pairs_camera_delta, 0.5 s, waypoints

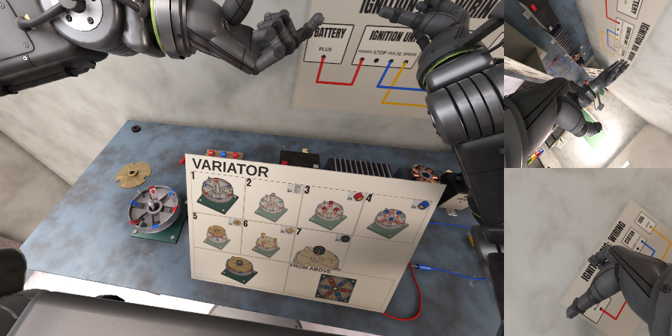R 240 -249 307, -51 -77 39, 86 -43 29, 81, tips 13 -10 103, 18 89 104, 3 90 105, -11 90 102, -24 88 86. L 51 -167 195, 85 -25 -47, -53 -42 -74, 25, tips 13 -13 104, 12 -65 105, 5 -37 62, -8 -34 56, -18 -33 50. Base. Camera 521, 0 -62 -78

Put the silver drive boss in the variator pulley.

R: position x=+0 y=+0 z=+0 rotation rx=+0.1 ry=+0.0 rz=+0.0 | L: position x=-22 y=-100 z=+55 rotation rx=-38.8 ry=+11.6 rz=-28.3 grip=+1 thumb thumb_x=+0 thumb_y=+1 thumb_z=+0 index index_x=+0 index_y=+0 index_z=+0 middle middle_x=+0 middle_y=+0 middle_z=+0 ring ring_x=+0 ring_y=+0 ring_z=+0 little little_x=+0 little_y=-1 little_z=+0
